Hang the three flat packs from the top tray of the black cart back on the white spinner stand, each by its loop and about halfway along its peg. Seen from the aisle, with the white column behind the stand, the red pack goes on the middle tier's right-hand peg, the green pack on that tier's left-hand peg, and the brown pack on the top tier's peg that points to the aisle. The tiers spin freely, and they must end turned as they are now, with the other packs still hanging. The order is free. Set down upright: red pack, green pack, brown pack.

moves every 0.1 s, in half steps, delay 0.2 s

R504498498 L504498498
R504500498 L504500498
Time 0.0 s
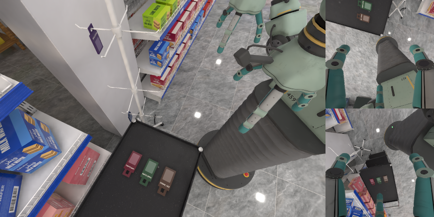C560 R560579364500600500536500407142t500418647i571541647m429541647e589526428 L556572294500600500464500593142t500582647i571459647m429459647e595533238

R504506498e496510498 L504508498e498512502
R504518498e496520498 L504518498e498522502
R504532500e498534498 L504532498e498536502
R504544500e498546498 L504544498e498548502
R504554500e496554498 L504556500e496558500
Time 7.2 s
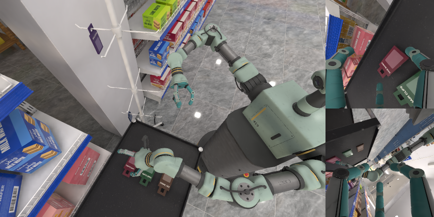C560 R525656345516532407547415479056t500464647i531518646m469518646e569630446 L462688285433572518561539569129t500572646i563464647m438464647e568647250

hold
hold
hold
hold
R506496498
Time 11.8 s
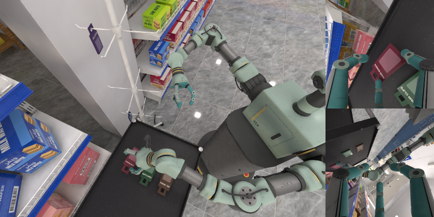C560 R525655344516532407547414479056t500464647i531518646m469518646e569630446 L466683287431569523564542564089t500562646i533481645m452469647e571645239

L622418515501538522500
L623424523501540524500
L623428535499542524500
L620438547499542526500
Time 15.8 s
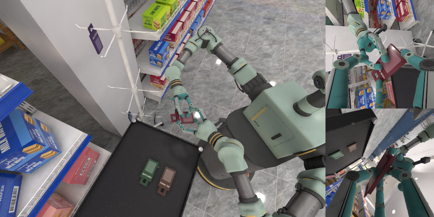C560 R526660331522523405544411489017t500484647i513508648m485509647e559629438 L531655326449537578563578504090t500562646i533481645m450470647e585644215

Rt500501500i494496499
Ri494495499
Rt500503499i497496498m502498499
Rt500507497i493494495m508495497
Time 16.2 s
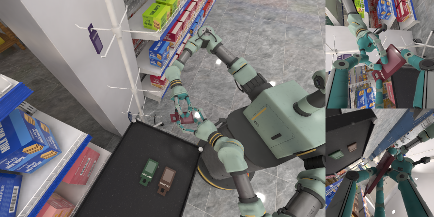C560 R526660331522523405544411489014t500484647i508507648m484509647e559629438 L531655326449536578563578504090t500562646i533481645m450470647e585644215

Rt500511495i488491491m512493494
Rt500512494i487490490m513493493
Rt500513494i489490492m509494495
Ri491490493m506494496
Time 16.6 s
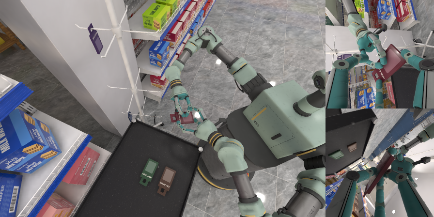C560 R526660331522523405544411489006t500485647i504506645m491506644e559629438 L531655326449536578563578504089t500562646i533481645m450470647e585644215

hold
Ri491489493
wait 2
Lt500493501m509509500
Lt500498500m502502500
Ri492488493m505493496 Lt500501500i501499500m499500500
Lt500502500i502499500m497499500
Lt500504500i504498500m496499500
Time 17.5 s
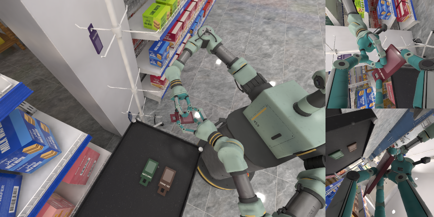C560 R526660331522523405544411489006t500485647i504506645m491506644e559629438 L531655326450536578563578504090t500562647i533481645m450469647e585644215

Lt500505500i507496500m495498500
Ri494488494 Lt500510500i521488501m488494500
Lt500507500i524486501m488495500
Lt500501500
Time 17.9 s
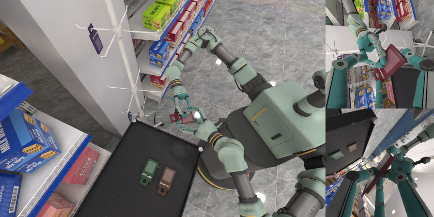C560 R526660331522523405544411489006t500485647i503505645m491505644e559629438 L531655326449536578563578504100t500567647i538478646m446467647e585644215

Lm498500500
Rt500514493m504494497 Lm502502500
Lt500499500m504502500
hold
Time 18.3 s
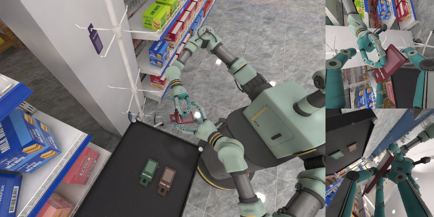C560 R526660331522523405544411489006t500485647i503505645m491505644e559629438 L531655326449536578563578504126t500571647i559466647m436463647e585644215

hold
Ri495487494 L504496500
L506494498
L506492498
L506492498
Rm503495498
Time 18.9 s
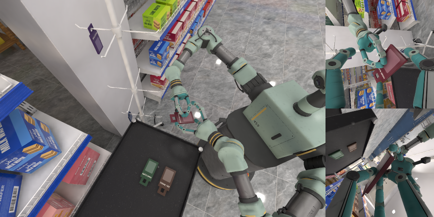C560 R526660331522523405544411489006t500485647i504505645m490505644e559629438 L531655326450536578563578504123t500570647i560466647m440465647e585644215

hold
hold
hold
hold
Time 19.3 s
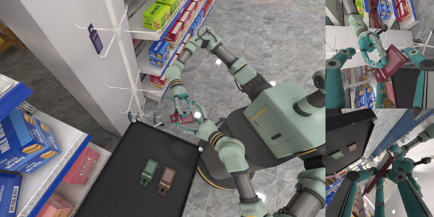C560 R526660331522523405544411489006t500485647i504505645m490505644e559629438 L532654326449536578563578504123t500570647i560466647m440465647e585644215

hold
L502498498
hold
Rt500515492i496487495m502494498
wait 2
L515490483t500503500i504498500m497498500
L525482465
L538472443t500503500i503498500
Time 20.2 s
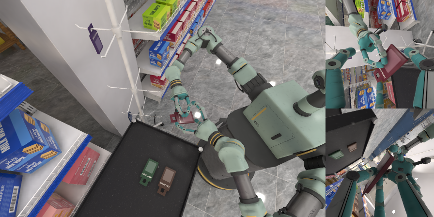C560 R526660331522523405544411489006t500485647i504505646m490505645e559629438 L532654326450537578563578504125t500570647i561465647m439465647e585644214

R504496500 L545468428498500502500
R500492508506504502500 L533470413496498500500
R493488520512510506500 L510478404496494498500
R485482535520520511500 L468486405498484488500
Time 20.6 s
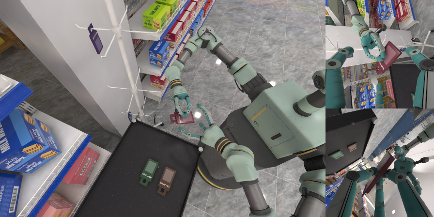C560 R526660331522523405544411489006t500485647i504505646m490505645e559629438 L537651317449537578562578504131t500573647i564463647m437463647e590642208

R476478549526526513500e549478530 L429494411501474480500
R472474559529532515500 L403498418503466474500
R468474563533534517500 L393506424505462472500
R468472563533534517500 L395514428507458472500
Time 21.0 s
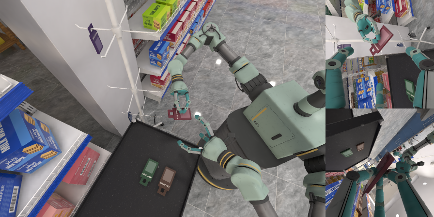C560 R523658337511533406547415475006t500485647i504505646m490505645e564626441 L531649303445541573567574509131t500574647i564463647m437463647e599638201

R468472563535534517500 L401524434507456474500
R469474567535534519500 L410534440507456478500
R469478571535534521500 L416544447505454480500
R467486581533534523500 L424556453505452484500
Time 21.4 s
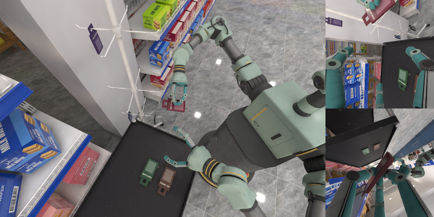C560 R516655348487551415548428449006t500485647i504505646m490505645e576616445 L512653290436548560573561529131t500574647i564463647m437463647e596637203

R464496589533532525500 L429564461505452486500
R464510601533530529500 L433572465507452486500
R464522609533528533500 L437574468506452488500
R465534617531524535500 L437576468506450488500
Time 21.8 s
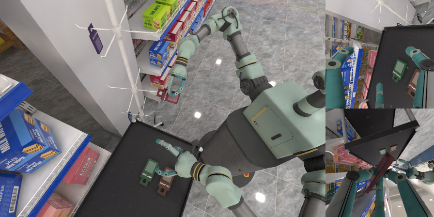C560 R510654360469561427546443432006t500485647i504505646m490505645e584608445 L501661284428552546570555547131t500573647i564463647m437463647e593639206

R465544623529522537500 L439576470504450488500
R467550627529520537500 L443582472504454488500
R467556629528518539500 L451584474504460490500
R467556629528518539500 L467580483502472494500
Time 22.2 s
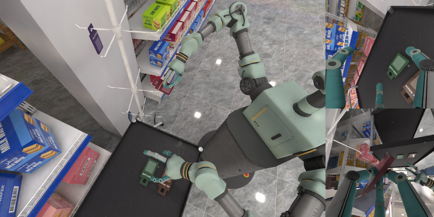C560 R503660379448563443545463418006t500485647i504505646m490505645e593604446 L491674278422556528558548565131t500573647i564463647m437463647e587644211

R467558627528518539500 L484566489
R467556627528518539500 L496542494
R467558629528518539500
R465558631528518539500e474518503 L502506498
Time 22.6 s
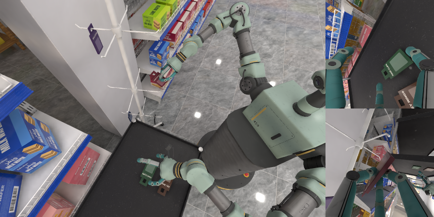C560 R496670399430558458542485411006t500485647i504505646m490505645e597605448 L485686275421559517550545574131t500573647i564463647m437463647e583650217

R465560631528518539500
R465560629528518539500
R465558629528518539500
R465558631528518539500
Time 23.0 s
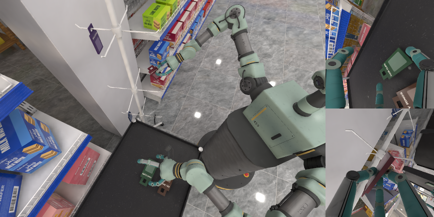C560 R490679420416546472534507406006t500485647i504505646m490505645e595608449 L485688275421559517549545574131t500573647i564463647m437463647e583652217

R465560631528518539500e467594527
R463560627527518537500
R459562616525518537500
R450564592521516533500
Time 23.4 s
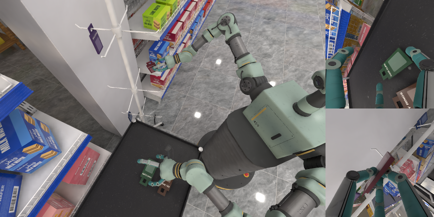C560 R483688441406530486522527406006t500485647i504505646m490505645e591619453 L485688275421559517550545574131t500573647i564463647m437463647e583652217

R442566562515516529500
R435562527507514522500
R434556501501512516500
R441546486498508512500
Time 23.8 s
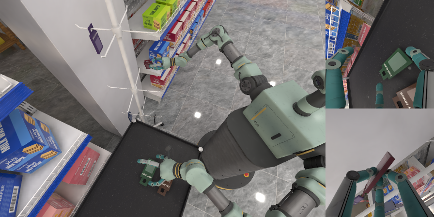C560 R473699456401513497508540408006t500485647i504505646m490505645e584643456 L485688275421559517550545574131t500573647i564463647m437463647e583652217

R449536480496506508500
R467522485
hold
hold
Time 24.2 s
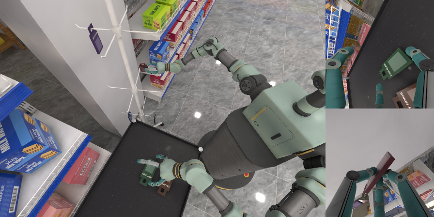C560 R465706454400508501503539408006t500485647i504505646m490505645e580656455 L485688275421559517550545574131t500573647i564463647m437463647e583652217

hold
hold
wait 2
R490500498500502500500
R480502493
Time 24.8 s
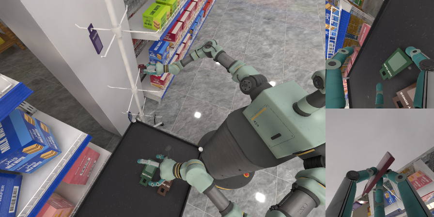C560 R463707454400508501502538408006t500485647i504505646m490505645e579660454 L485688275421559517549545574131t500573647i564463647m437463647e583652217

R476508487500502498500
R483512483
R491516480
R497520476
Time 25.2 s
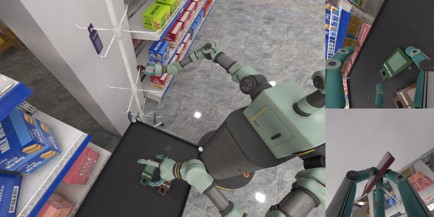C560 R460709452400509502501538408006t500485647i504505646m490505645e578664452 L485688275421559517550545574131t500573647i564463647m437463647e583652217

R499520474
R499518472
R499516466498502502500
R498512460494504502500
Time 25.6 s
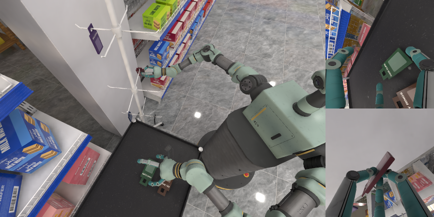C560 R459712449400509502501538408006t500485647i504505646m490505645e577666452 L485688275421559517550545574131t500573647i564463647m437463647e583652217

R498508450486508505500
R496504442480512505500
R495500436472514507500
R495500432466516509500
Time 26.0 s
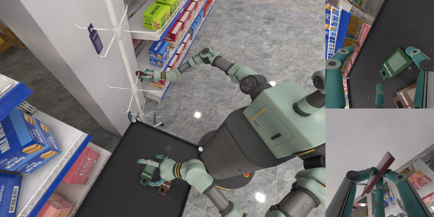C560 R458714443400508504498534406006t500485647i504505646m490505645e576670450 L485688275421559517550545574131t500573647i564463647m437463647e583652217

R495500430464518509500
R495500430464518507500
R497500436472516505500
R498502444480512503500
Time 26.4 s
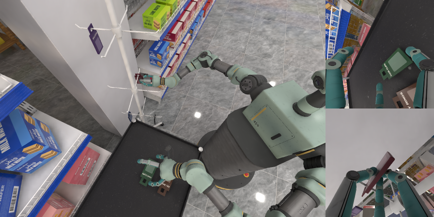C560 R457715431401505513488514402006t500485647i504505646m490505645e573678446 L485688275421559517549545574131t500573647i564463647m437463647e583652217

R501502462
R503500478494502502500
hold
hold
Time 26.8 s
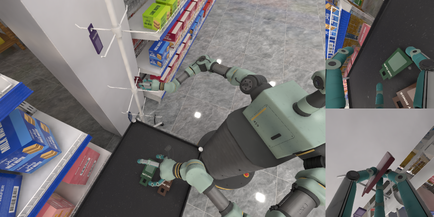C560 R456716425402505518483505402006t500485647i504505646m490505645e572682444 L485688275421559517550545574131t500573647i564463647m437463647e583652217

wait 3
Rt500511494i497491496m501496498
Rt500504499i499497499m500498500
Rt500499500i501500500m499500500
Rt500498500i502501500m498501500
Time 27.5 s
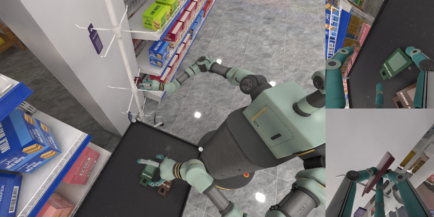C560 R457716424402505517483505402007t500484647i504505646m490505645e572683443 L485688275421559517550545574131t500573647i564463647m437463647e583652217

Rt500497499i503501500m497502500
Rt500497499i504502500m496502500
Rt500490499i517508500m489507501
Rt500492500i516507501m491505502
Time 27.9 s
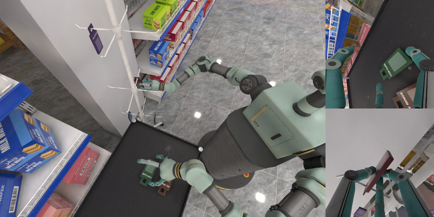C560 R457716424402505517483505402013t500480647i506507646m487507645e572683443 L485688275421559517550545574131t500573647i564463647m437463647e583652217

Rt500496500i513505501
Rm497502501
hold
Ri501500500
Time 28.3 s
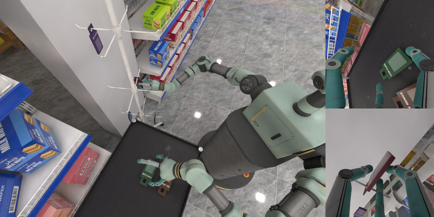C560 R457716424402505517483505402035t500474647i521513647m479512647e572683444 L485688275421559517550545574131t500573647i564463647m437463647e583652217

hold
hold
hold
hold
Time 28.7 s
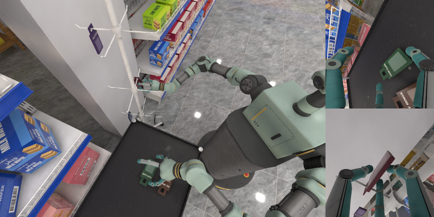C560 R457716424402505517483505402036t500474647i522513647m478513647e572683444 L485688275421559517550545574131t500573647i564463647m437463647e583652217

hold
hold
hold
L492508502
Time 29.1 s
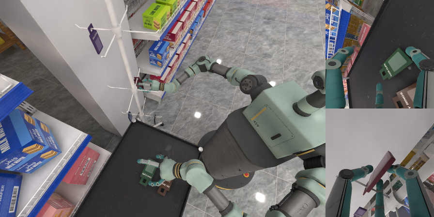C560 R457716424402505517483505402036t500474647i522513647m478513647e572683444 L485688275421559517550545574131t500573647i564463647m437463647e583652217

L484520503502502500500
L484534505
L490542502
R502496498 L496538502
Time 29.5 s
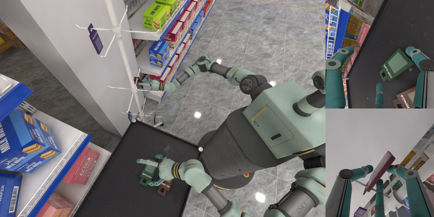C560 R457716424402505517483505402036t500474647i522513647m478513647e572683444 L483691276421559517550545574131t500573647i564463647m437463647e582654218

L500530500
hold
hold
L504500498
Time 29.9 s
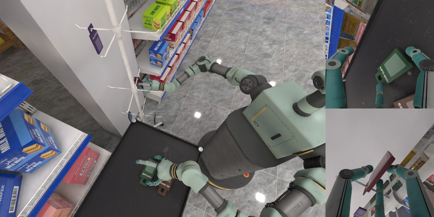C560 R456716424402505517483505402036t500474647i522513647m478513647e572683443 L482696276421559518550545574131t500573647i564463647m437463647e582658219

hold
L504498498
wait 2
L502500500
L502502500
hold
L504504500
L502506498
